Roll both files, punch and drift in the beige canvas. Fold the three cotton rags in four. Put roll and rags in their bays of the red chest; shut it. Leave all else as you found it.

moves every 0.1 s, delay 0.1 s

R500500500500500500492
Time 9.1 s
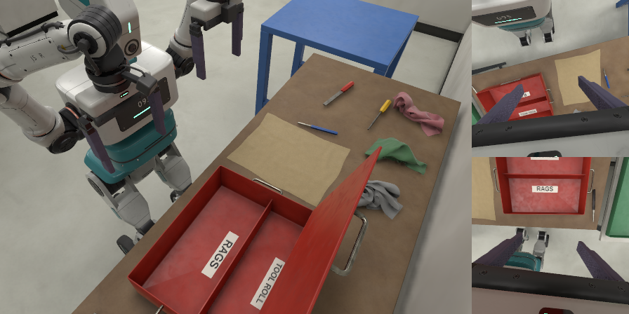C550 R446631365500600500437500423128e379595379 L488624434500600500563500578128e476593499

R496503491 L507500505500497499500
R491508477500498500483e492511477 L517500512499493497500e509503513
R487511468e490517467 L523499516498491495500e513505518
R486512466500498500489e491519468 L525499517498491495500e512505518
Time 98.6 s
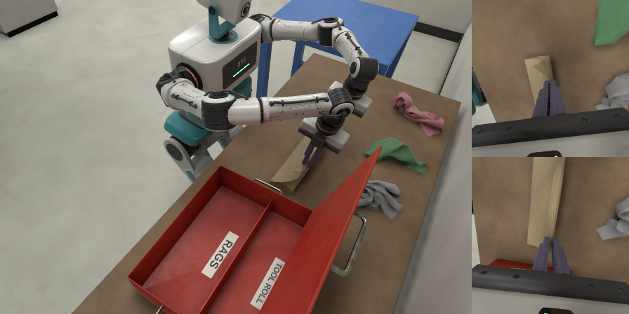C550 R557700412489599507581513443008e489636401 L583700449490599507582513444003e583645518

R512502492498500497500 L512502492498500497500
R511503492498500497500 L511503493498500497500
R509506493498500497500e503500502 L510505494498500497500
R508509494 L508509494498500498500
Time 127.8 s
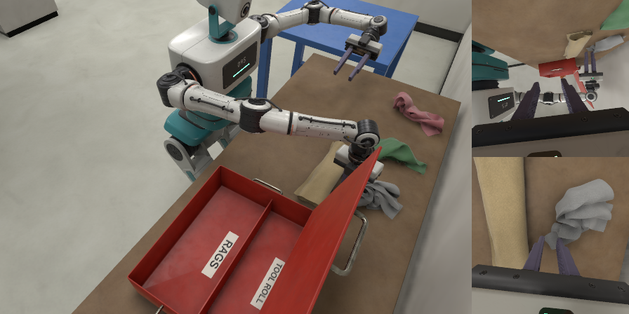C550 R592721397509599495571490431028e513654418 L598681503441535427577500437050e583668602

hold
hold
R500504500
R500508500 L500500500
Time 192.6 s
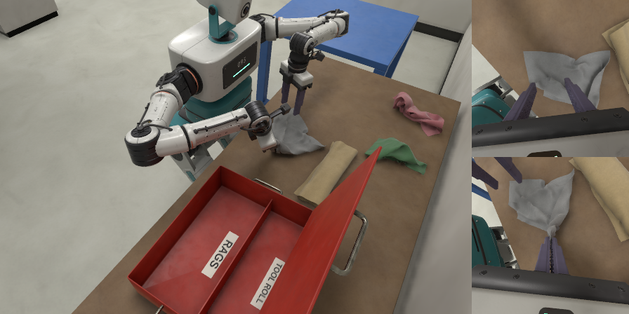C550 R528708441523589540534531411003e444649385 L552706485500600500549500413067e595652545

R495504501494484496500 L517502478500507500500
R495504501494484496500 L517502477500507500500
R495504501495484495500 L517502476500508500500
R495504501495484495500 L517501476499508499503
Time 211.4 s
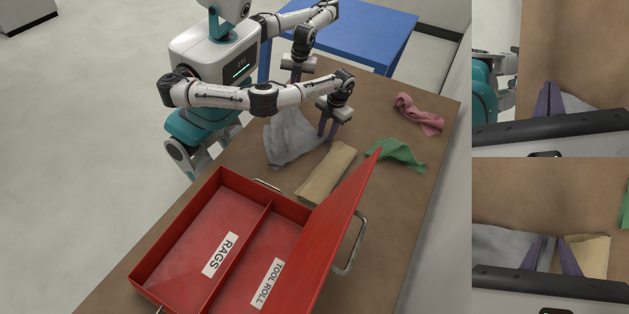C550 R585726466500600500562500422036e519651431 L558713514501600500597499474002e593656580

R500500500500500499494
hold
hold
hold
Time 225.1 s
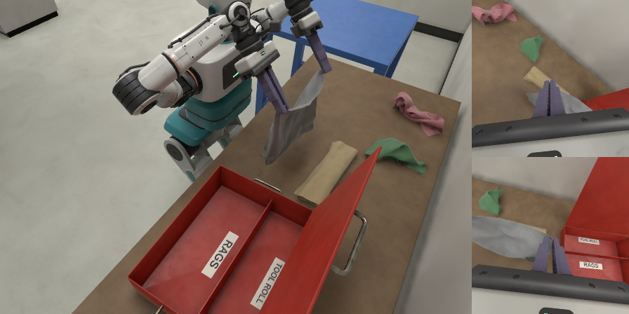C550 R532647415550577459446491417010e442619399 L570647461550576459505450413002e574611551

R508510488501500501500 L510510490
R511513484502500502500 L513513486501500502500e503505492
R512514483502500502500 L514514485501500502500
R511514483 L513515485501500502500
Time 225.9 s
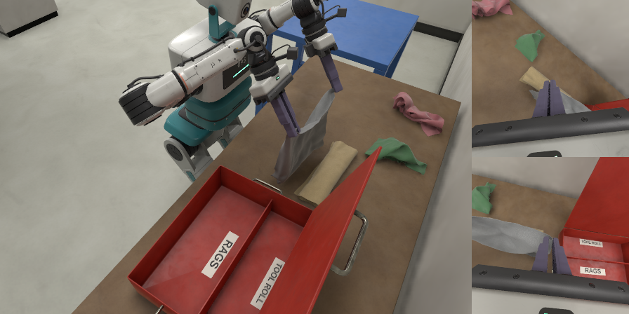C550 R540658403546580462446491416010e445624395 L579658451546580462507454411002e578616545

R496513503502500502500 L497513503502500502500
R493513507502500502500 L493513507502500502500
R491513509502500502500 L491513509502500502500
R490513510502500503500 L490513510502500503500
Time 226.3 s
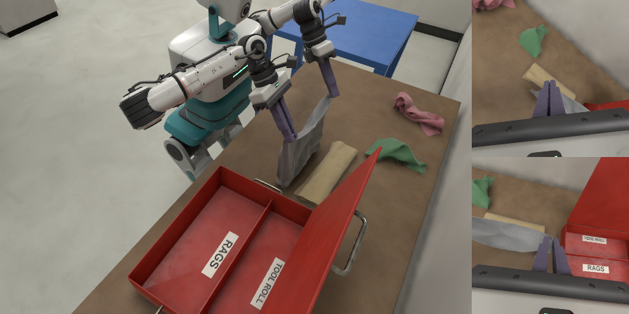C550 R538664405544583464446492416010e445626393 L577664453544583464509457410002e580618544

R489514511502500503500e497499501 L489514511502500503500e501500505
R489514512503500504500 L489515512503500503500
R488514513504500504500 L489514513504501504500
R489515515504500504500 L489515515504500505500
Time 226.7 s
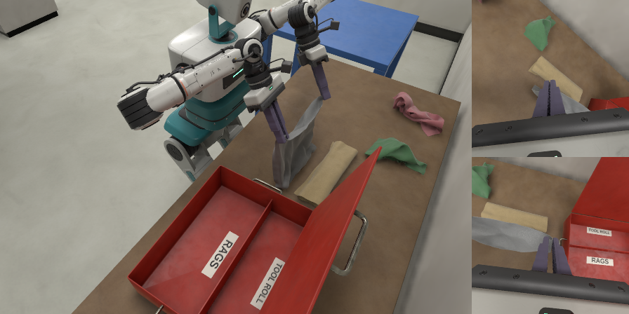C550 R533670410539586467446493416010e444626393 L573670458540586467510460409002e580619546

R489516517503500504500 L489515517503500504500
R489515518503500505500 L489515518504500504500
R490514518504500505500 L490515518504500505500
R492514518504500504500 L491514518504500505500
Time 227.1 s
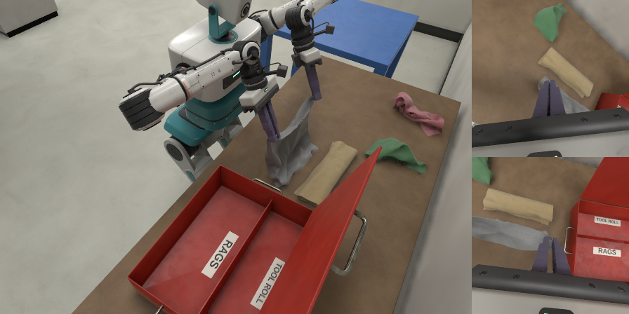C550 R529676416535589471447493416010e445627393 L569676464535589471512465407002e582621548

R493514520503500504500 L493513520504500504500
R494513522503500505500 L495513522504500504500
R496512522504500504500e512492505 L497512522504500504500e504504516
R497512522504500504500 L497512522504500504500
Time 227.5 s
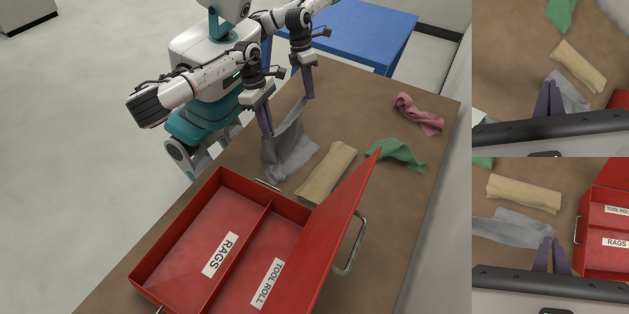C550 R526683426528593476447494415010e449625394 L565683474528593477515472405002e585624553

R497511521504500504500 L496512522504500504500
R497512521503499504500 L497512521503500504500
R497512520503499504500 L497512520503500504500
R497512520503500503500 L497512520503500504500
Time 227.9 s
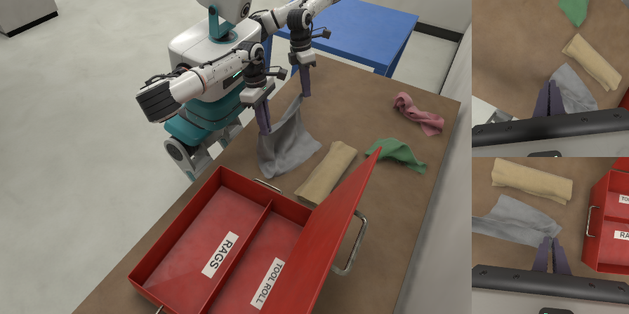C550 R524688436522596481448495415010e455623396 L564688484523595481516477404002e587627560

R496512519503500503500 L496512519504500504500
R496511517503500504500 L496511517504500504500
R495511514504500504500 L496510514503500503500
R495510512503500503500 L494510512503500503500
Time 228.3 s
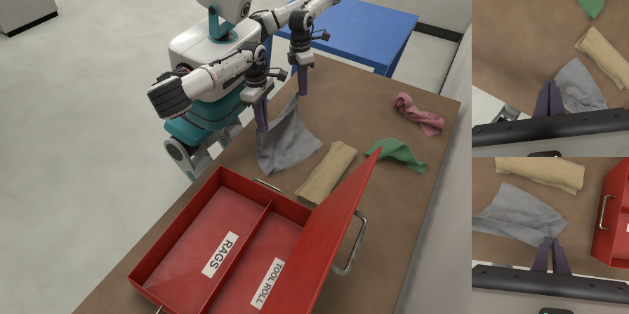C550 R523693444517597485448496415010e461622397 L562693492517597486517483403002e589631565

R494509510502500502500 L493510510503500503500
R494508509502500502500 L494509509502500502500
R494508508502500502500 L494508508502500502500
R494507506502500503500 L495506506502500502500
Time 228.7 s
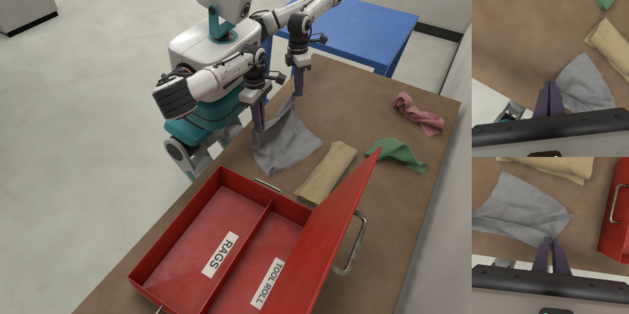C550 R520697448514598488448497415010e464622398 L560697496514598489518486403002e589633567

R496505505502500503500 L496505505502500502500
R498503503 L498503503
hold
hold
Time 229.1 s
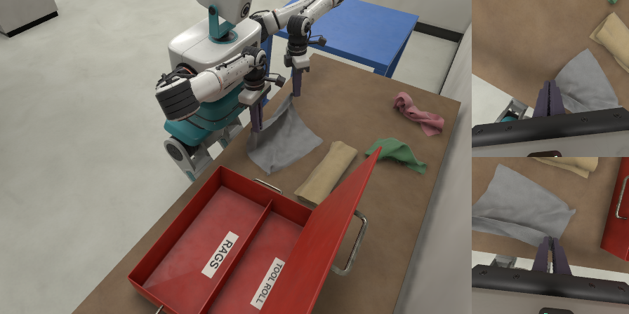C550 R518699450510599491448498415010e466623397 L558699498512599491518489402002e590634568

hold
hold
R498500496501502500500 L501501493501502501500e500497496
R496501493501505501500e491500498 L503501486501505502500
R495502490501506501500 L504501482501506501500
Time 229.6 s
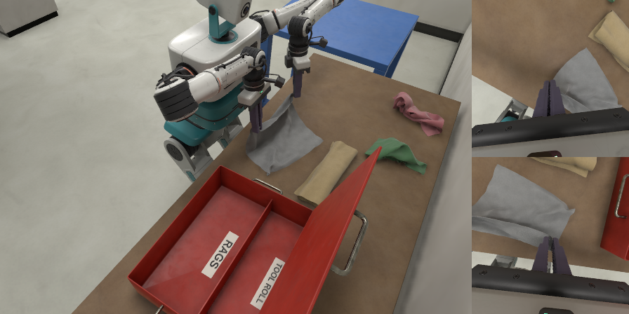C550 R518699449510599491446498416010e465623397 L558699496510599491516490402002e590634567

R496501490501506501500 L505501481501506501500
R496501490501506501500 L506502480501506501500
R498502489501506502500 L508503480500506501500
R502504489501506502500 L512504479501505501500
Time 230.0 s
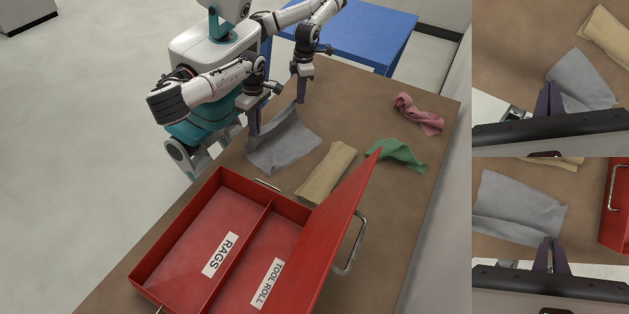C550 R516700445508599492438499421009e460625395 L561700487508599493507492401002e591634560

R507507488501505502500 L515506479502505502500
R511509486502504502500 L517509479502505502500
R513511485503504502500 L518511479502504502500
R514513484502503502500 L517513480502502501500e501507483
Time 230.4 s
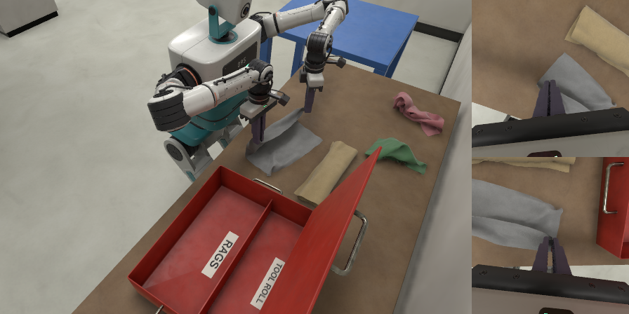C550 R519703439504600495432499426009e460628393 L568703478504600495499495400002e592638552

R514516483502501502500 L515516482502501501500e500506483
R513518484502500501500 L513518484502500502500e500508484
R511518486502500501500 L511518486502500502500
R509517488502500501500 L509518489502500501500
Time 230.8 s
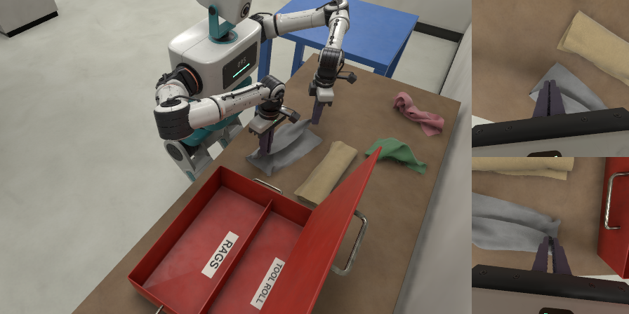C550 R525711432500600499431499428009e463633391 L574711470500600499498499400002e592641544

R508517491 L507517491
R507517492501500501500 L506516492501500501500
R506516493501500501500 L506516493
R505515493501499501500e504505499 L505516493501500501500
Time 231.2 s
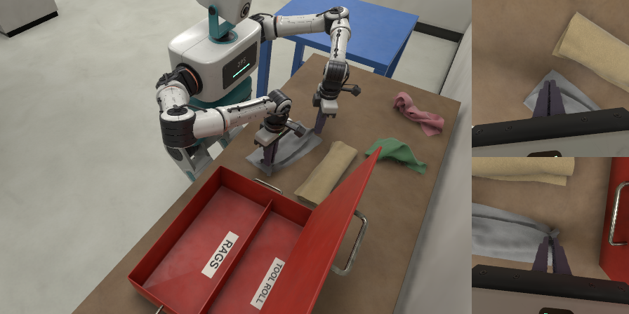C550 R529718428498600501431500428009e465638390 L577718466499600502498502400002e592646539

R504514495501500501500 L504514494501500501500
R503511496501500501500 L504512496501500501500
R503509496501500500500 L503510497
R502505498501500500500 L501505498
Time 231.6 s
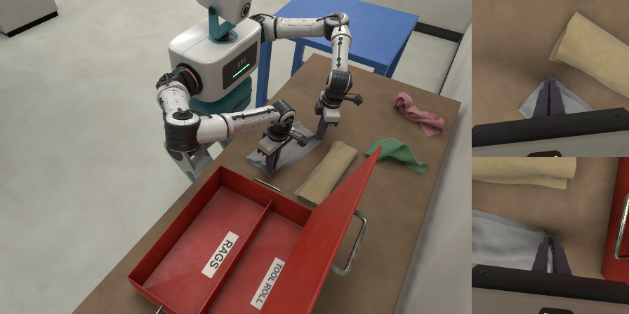C550 R530724425497600503431500427009e467641389 L579724464497600503498503400002e592650536

hold
hold
L500500500501500500500
hold
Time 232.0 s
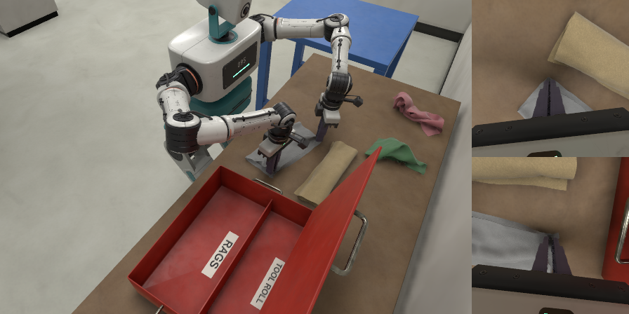C550 R531725425497600504431501427009e467642389 L579725464497600503498503400002e592651535

hold
R502501498 L502500498
R503501496 L503500496
R503501495 L503500496
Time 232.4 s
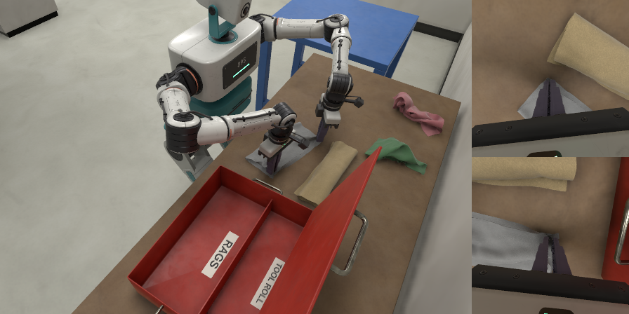C550 R531725424497600504431501427009e468642389 L580725463497600504498504400002e592651534

R503501496500500500510 L503500497
R501501497500500500506
R498501497500500500522
R496501497
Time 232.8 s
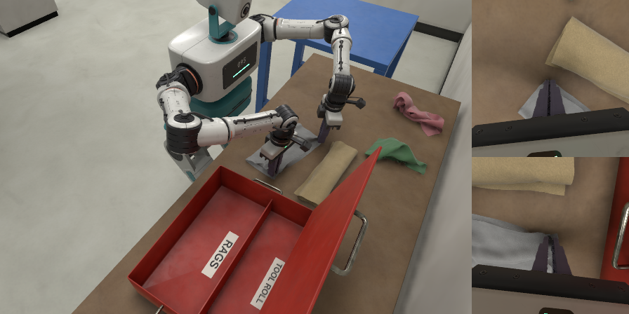C550 R532725423497600504431501427019e468642389 L581725462497600504498504400002e592651533

R495501496
R494501495
R493500495
R492500494
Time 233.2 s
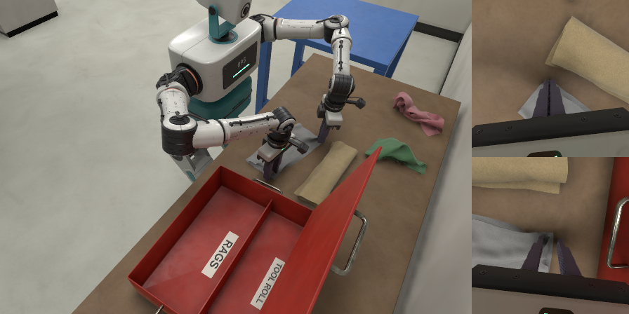C550 R530726421497600504431501427031e465643388 L581725462497600504498504400002e592651533

R491501493 L500500500500500500520
R492501494
R494499495500500500503 L500499500500500500540
R496496496 L500499500500500500540
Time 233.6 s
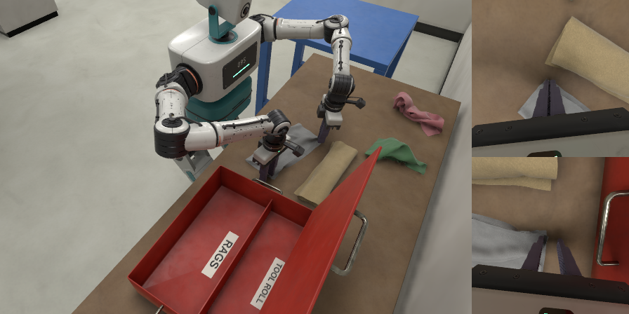C550 R526726418497600504431501427031e461644387 L581725462497600504498504400002e592651534

R497492498500500500506 L500497500500501500537
R498485499e496491502 L500493500499503500500
R499480499 L500488500498505499500
R499479499 L500483501498506498500
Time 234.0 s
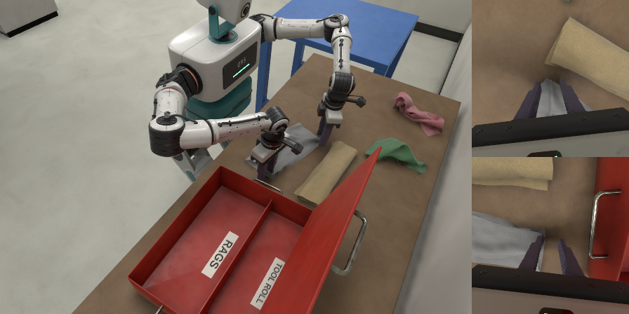C550 R525721417497600504431501427037e458642387 L581723462498600503495503400044e592650534

R498479498500500500505 L500479501499506499500e498487505
R497478497499498499500 L498481502499506499500
R496478498498496498503 L497484502498507499500
R495477498497495497500 L494489501499510499500
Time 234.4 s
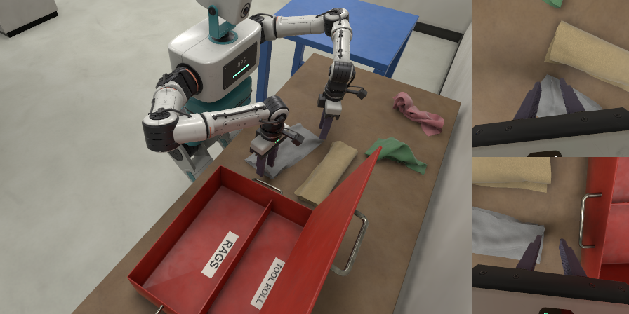C550 R524711416499600503433501426046e455639388 L580715462500600500486500401044e591646536

R493476497497496497503 L491493500500514500500
R492475496497496497500e485491503 L485496497500515500500
R491474496497495497503 L479497496500515500500
R490474497498495497500 L474497495500516500500
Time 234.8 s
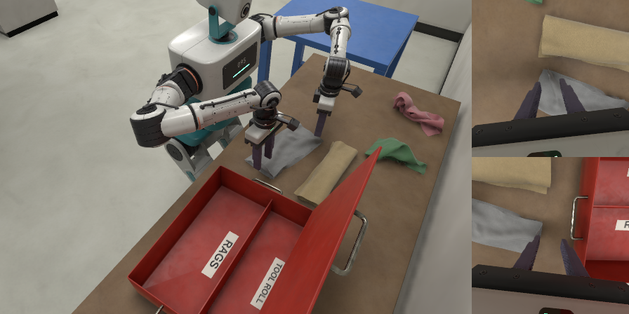C550 R521700415504600498438501421052e449636388 L575711462500600499466499406044e591645536

R490475497498496497503 L472497493500516500500
R490476497497496497500 L471497492500516500500e493495485
R490477497497496497500 L471498493500516500500
R491478497498495497500 L473498493500515500500
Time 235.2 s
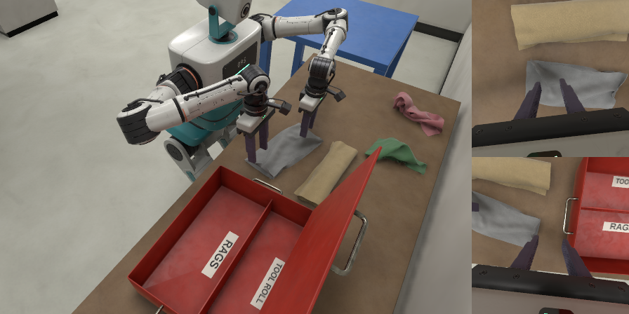C550 R516689414509599495444501417054e442635389 L562710459501600499443500418044e588643531

R492481497498495498505 L475498493500515501500
R494484498497496498500 L479498494500516501500
R496487498497496497500 L484499496500515500500
R498493499 L491500498500509500500
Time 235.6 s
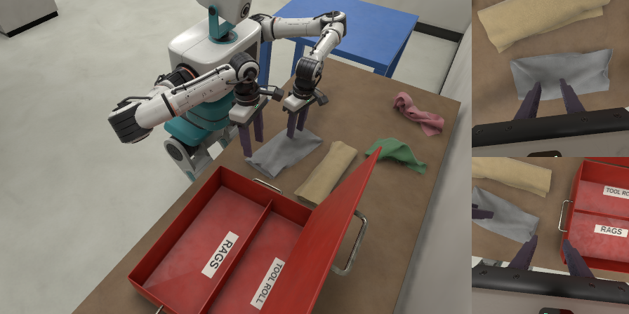C550 R513681413514599492450500414059e437634390 L552709456500600499425500434044e586643524

L497500499
hold
hold
L497507497500499500500
